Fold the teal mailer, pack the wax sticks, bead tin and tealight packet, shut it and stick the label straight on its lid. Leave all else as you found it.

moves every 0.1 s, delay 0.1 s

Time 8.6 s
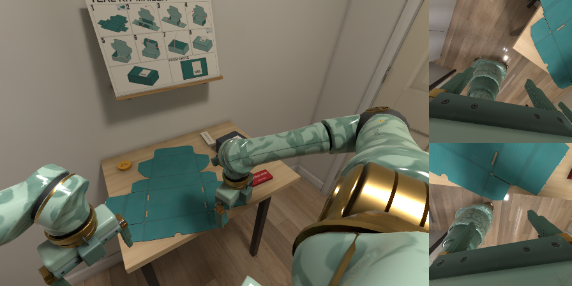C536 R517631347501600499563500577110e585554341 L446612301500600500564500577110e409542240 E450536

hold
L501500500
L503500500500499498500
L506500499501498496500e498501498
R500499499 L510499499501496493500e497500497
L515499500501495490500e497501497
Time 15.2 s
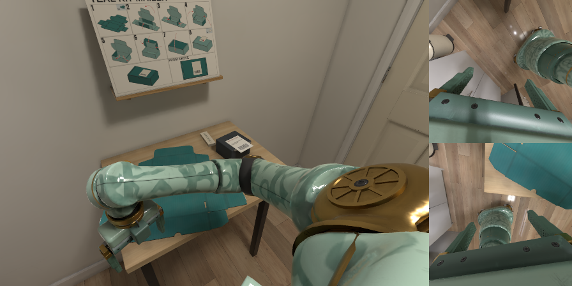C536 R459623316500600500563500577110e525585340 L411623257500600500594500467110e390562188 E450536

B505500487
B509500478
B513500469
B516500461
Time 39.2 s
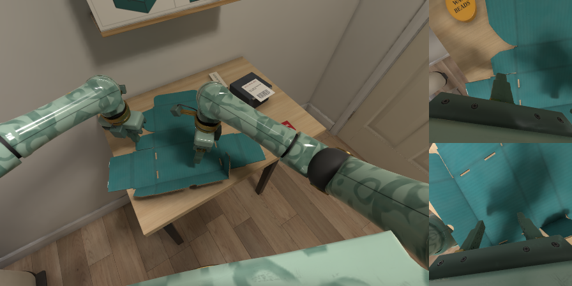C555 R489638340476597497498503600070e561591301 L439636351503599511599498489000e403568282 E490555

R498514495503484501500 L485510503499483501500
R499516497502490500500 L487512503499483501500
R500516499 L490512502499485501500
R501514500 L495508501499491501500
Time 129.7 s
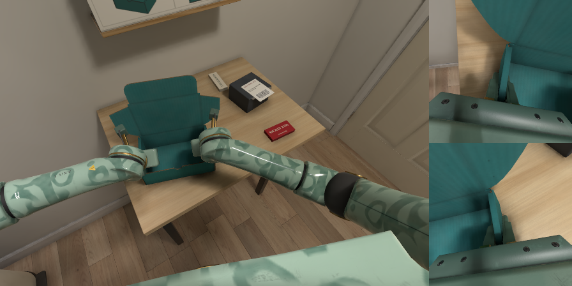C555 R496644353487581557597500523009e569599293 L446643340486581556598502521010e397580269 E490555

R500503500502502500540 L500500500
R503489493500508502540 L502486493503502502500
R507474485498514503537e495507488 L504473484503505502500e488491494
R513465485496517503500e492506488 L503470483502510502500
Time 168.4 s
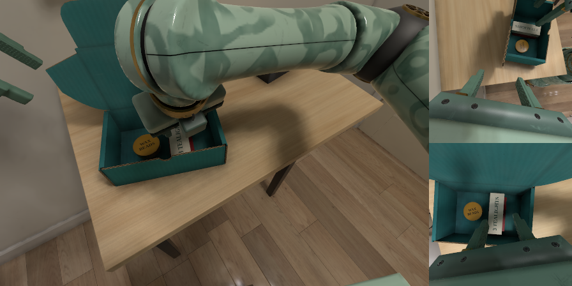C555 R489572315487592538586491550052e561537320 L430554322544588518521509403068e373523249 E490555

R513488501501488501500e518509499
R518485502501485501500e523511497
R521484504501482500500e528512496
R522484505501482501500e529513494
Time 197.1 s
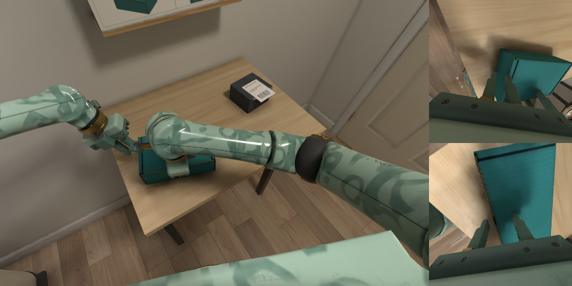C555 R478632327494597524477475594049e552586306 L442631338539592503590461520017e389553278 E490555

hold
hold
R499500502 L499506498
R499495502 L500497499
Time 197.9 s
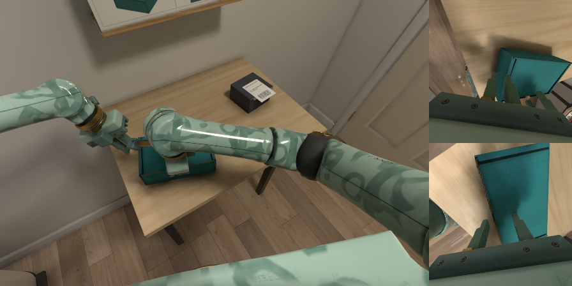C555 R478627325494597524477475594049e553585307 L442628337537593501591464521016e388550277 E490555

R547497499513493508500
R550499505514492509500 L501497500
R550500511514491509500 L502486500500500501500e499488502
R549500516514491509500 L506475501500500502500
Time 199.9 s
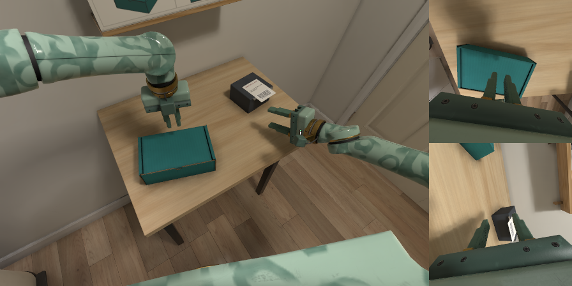C555 R547626368429532563481405526049e621577278 L475614349501600499597499522016e425535300 E490555

R515504537511494508500 L500500500
R510505532509495507500
R506503526508496505500
R503501514504498503500
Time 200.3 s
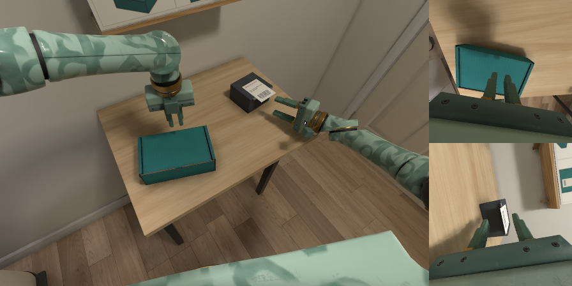C555 R554628384421513560491401509049e605586288 L475613349499600499597501522016e427535301 E490555

hold
hold
hold
hold
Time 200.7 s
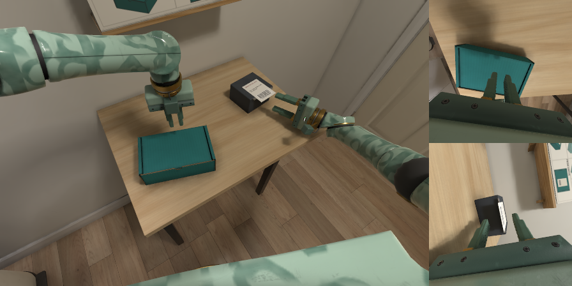C555 R554628388419508559493400505049e599586294 L475613349500600499597501522016e427535301 E490555

hold
R501500498
R502500497 L499501500
hold
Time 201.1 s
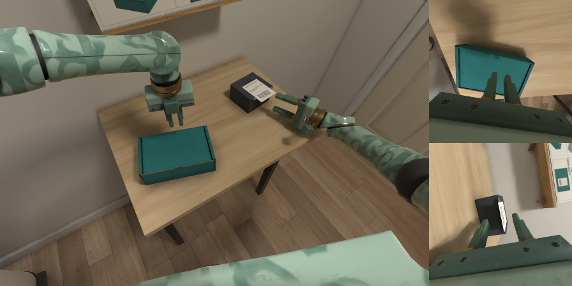C555 R555628388420509559493400505049e600586293 L475613349500600499597501522016e427535301 E490555

hold
L500499499
hold
R497499502500500500477
R492499508
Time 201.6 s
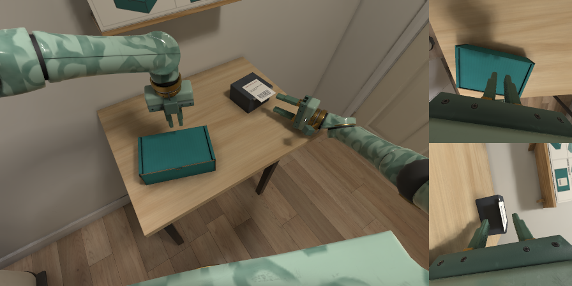C555 R555628387420509559493400505049e600586293 L475614349500600499597501522016e426535301 E490555

R489500513
R488499515
R490499513
R494500506
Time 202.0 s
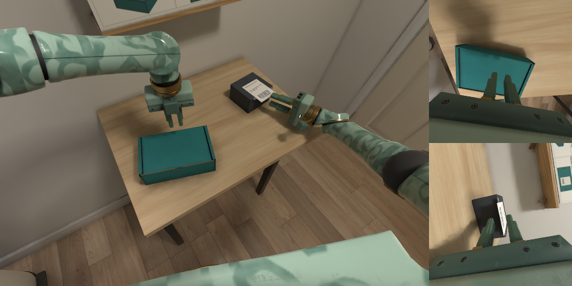C555 R551628392420509559493400505026e594586298 L475614349500600499597501522016e426535301 E490555

R498500501
hold
hold
R500499500500500500474
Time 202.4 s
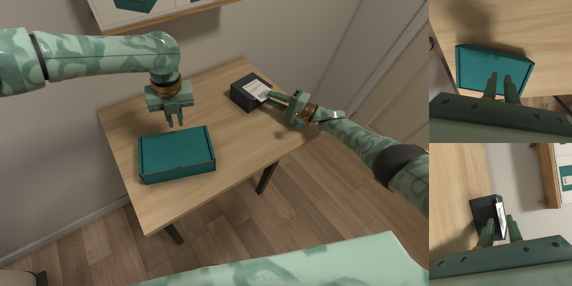C555 R549628394420509559493400505026e591585300 L475614349500600499597501522016e426535301 E490555

hold
hold
hold
R500497499
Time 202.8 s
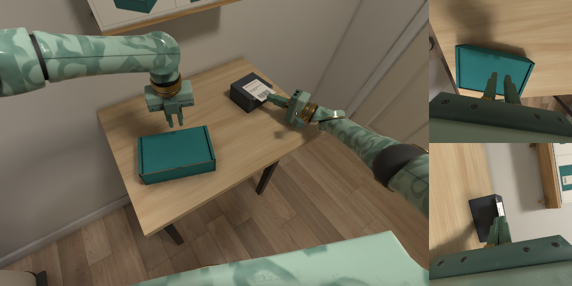C555 R549628394420509559494400506000e591585300 L475614349500600499597501522016e426535301 E490555

R501491499
R501483499
R501476499
R496474494
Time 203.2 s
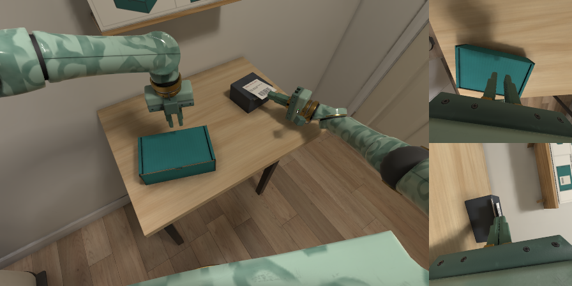C555 R549624394420509559494400506000e595584298 L475614349500600499597501522016e426535301 E490555

R485476482500503499500
R474481470500505499500
R468484463500506499500
R465487462499507499500
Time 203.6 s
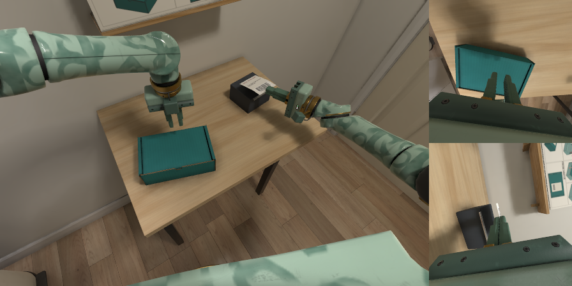C555 R543615387422510562492401507000e607584288 L475614349500600499597501522016e426535301 E490555

R464490463499507500500
R463493464500507500500
R462495464500507499500
R462496465499507499500
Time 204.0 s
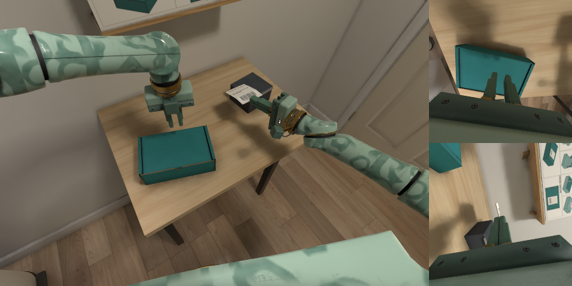C555 R528611370430512570492401509000e611589276 L475614349500600499597501522016e426535301 E490555

R462498466499507499500
R462501467499507499500
R461503468499507499500
R459504468499507499500
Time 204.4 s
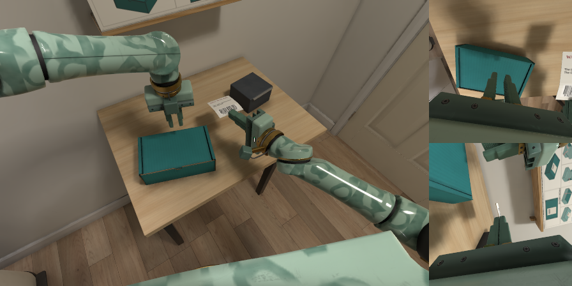C555 R511610355438515577491401512000e602599268 L475614349500600499597501522016e426535301 E490555

R459506469499507499500
R460509471499507499500
R460511472499507499500
R461513473499507499500
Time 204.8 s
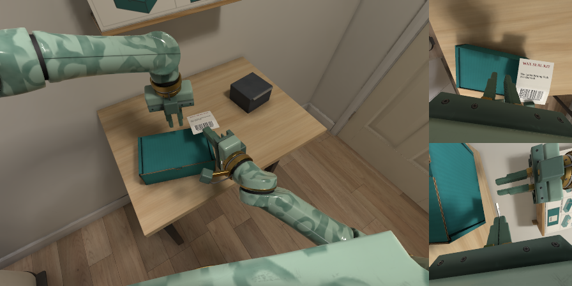C555 R494613341447517583491401515000e583610256 L475614349500600499597501522016e427535301 E490555

R466515477499505499500
R475517484499503500500
R489516492
R498514498
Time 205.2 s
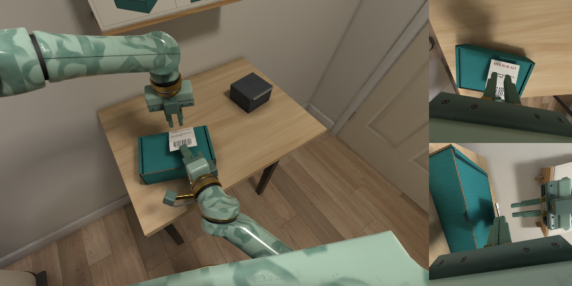C555 R479619332454519587491402516000e564613243 L475614349500600499597501522016e427535301 E490555

R500510500
R500507500
hold
hold
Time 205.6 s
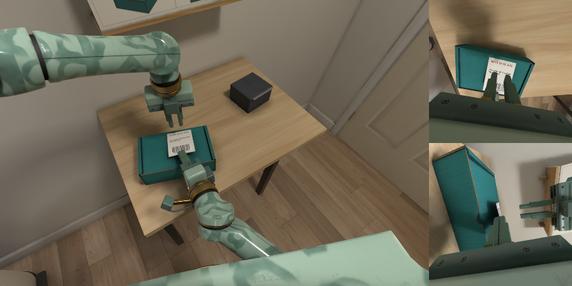C555 R478624331454519587492402517000e563613242 L475614349500600499597501522016e426535301 E490555

hold
R500499497 L500515499
R500499496 L499529499
R500500497 L499531499
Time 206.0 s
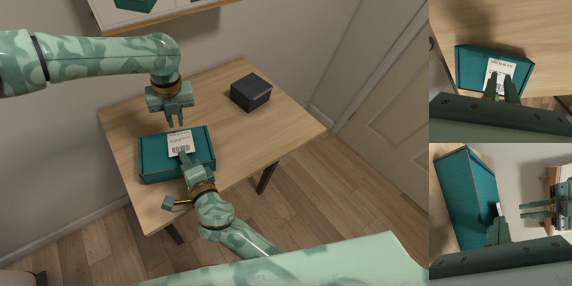C555 R478624331454519587492402517000e563613242 L475616349500600499597501522016e427537301 E490555

Re502499502 L499527498501501500500e504514499
L499521499
L500516499
L500509499
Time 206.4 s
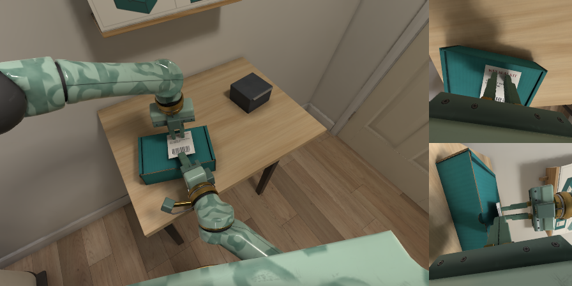C555 R478625330454519587492402517000e564613242 L475629348500600500598500522016e429545301 E490555

hold
hold
R500499500500500499510
R500499500500500499508
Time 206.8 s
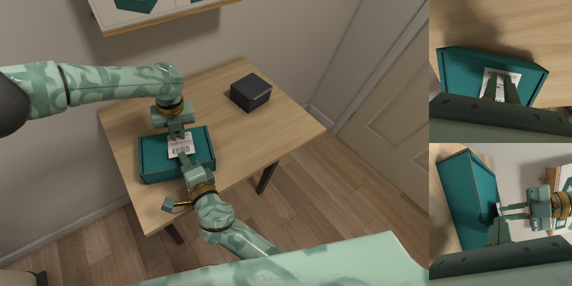C555 R478625330454519587492402517000e564613242 L475630349500600501598500522015e429545301 E490555

L500505500
R500500500
R501500496
R503500488
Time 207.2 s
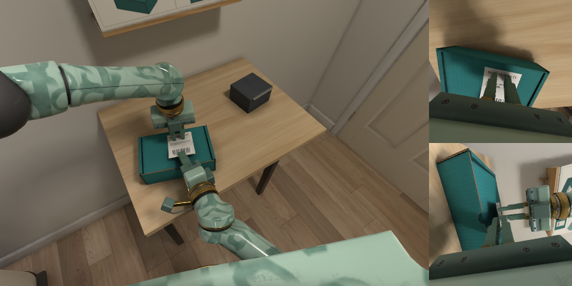C555 R478625330454519587491402517006e564613243 L475630349500600501598500522015e429545301 E490555

R505500478
R506499474
R514498479 L500501499
R528497491 L501495498
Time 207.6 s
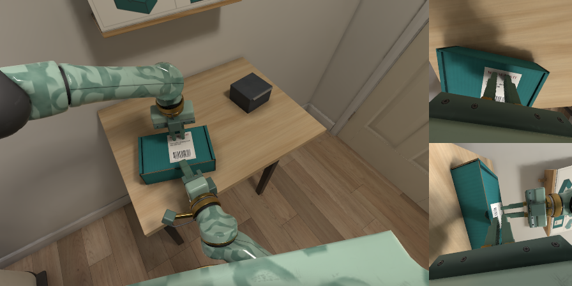C555 R480624322454519587491402517006e566612236 L475630349500600501598500522015e429545301 E490555

R540496501 L503492490
R546496507 L505494477
R547495509e543490504 L505501475
R546493510e542488505 L502508487
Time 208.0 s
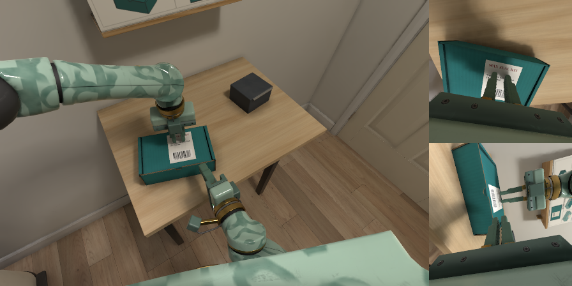C555 R496623321454519587491402517006e581609232 L476628343500600500598500522016e426543300 E490555

R545491511e539486504 L501510497
R544489512e538483505
R542486511e536481506 L501500499
R540483511e535479506 L501495498
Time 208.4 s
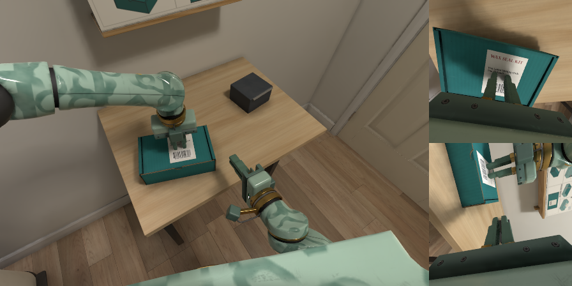C555 R516619326454519587491402517006e599602235 L477630340500600500598500522016e425543300 E490555

R529485509e526483505 L502492490
R513493504e511492502 L505494477
Re501499500 L505502475
L502509487
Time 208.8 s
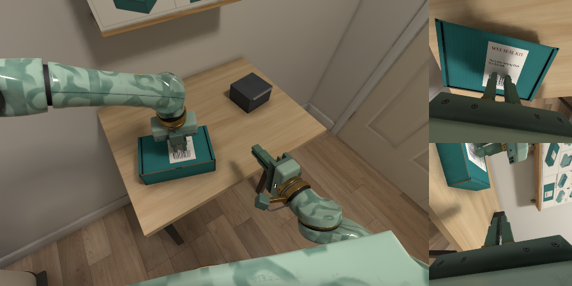C555 R529614329454519587491402517006e610595237 L478628335499600500598500522016e423540300 E490555

L501510496
R500500500
L500502499
L500498499
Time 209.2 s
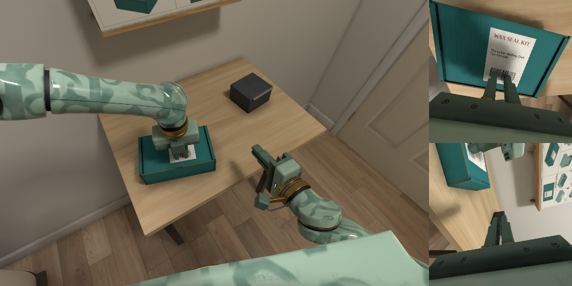C555 R529614329455519587491402517006e610596237 L478630332499600500598500522016e423541300 E490555

L500492499
L500484500
L500485500
L500492500
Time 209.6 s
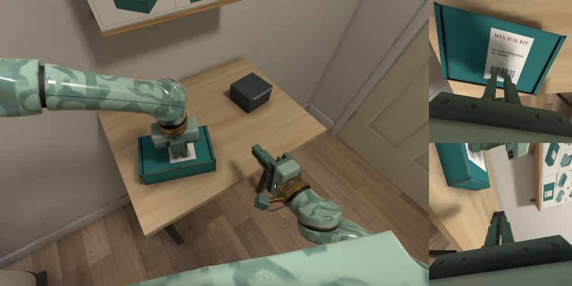C555 R529614329455519587491402517006e610596237 L478627332500600500598500522016e422539300 E490555

hold
hold
R500499500500500500540 L485489497500500500540
R500499499500500500540 L471479494500500500540
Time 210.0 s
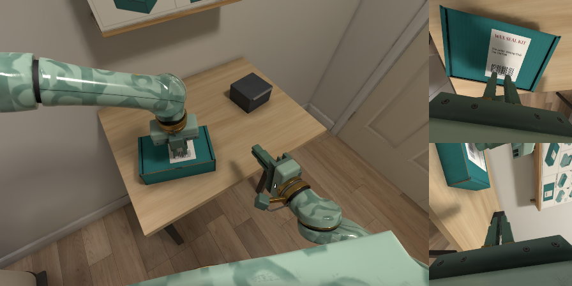C555 R529614329455519587491402517006e610596237 L478625332500600500598500522016e422538300 E490555

R499499499501500500536 L465476492500500499540
L465476492500500500511
L465476493
L465476493499500500500
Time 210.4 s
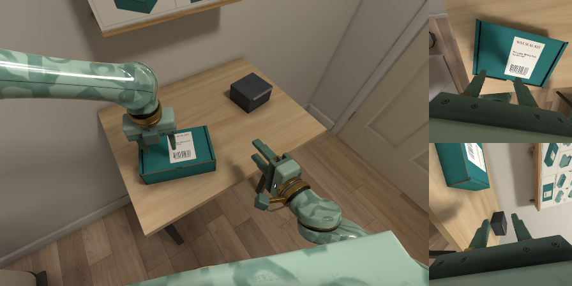C555 R529614329455519587491402516048e610596237 L465615329500600501598500522060e408530294 E490555

L465476492e472483480
L467478493e477483481
L480486496e487489488
L494495498e497497497
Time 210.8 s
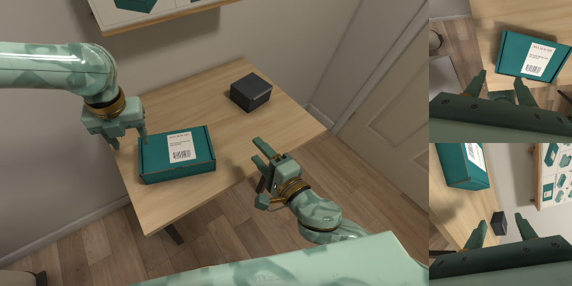C555 R529614329455519587491402516060e610596237 L450605326500600500598500522060e396523285 E490555

hold
hold
hold
hold
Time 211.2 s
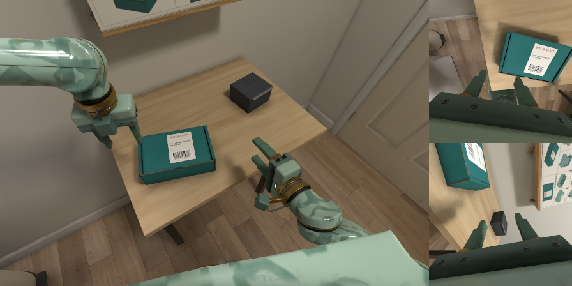C555 R529614329455519587491402517060e610596236 L448604325500600500598500522060e395522284 E490555

hold
hold
hold
hold
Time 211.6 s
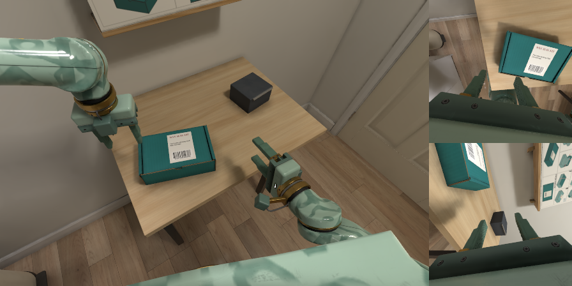C555 R529614329455519587491402516060e610596237 L448604325500600500598500522060e395522284 E490555

hold
hold
hold
hold
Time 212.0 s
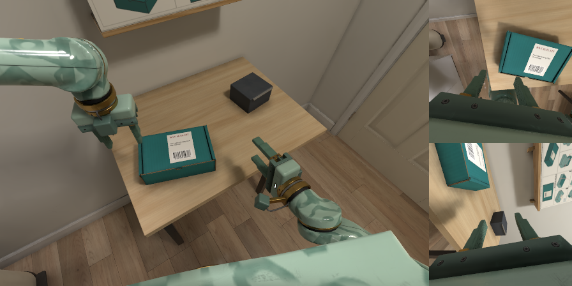C555 R529614329455519587491402516060e610596237 L448604325500600500598500522060e395522284 E490555

done
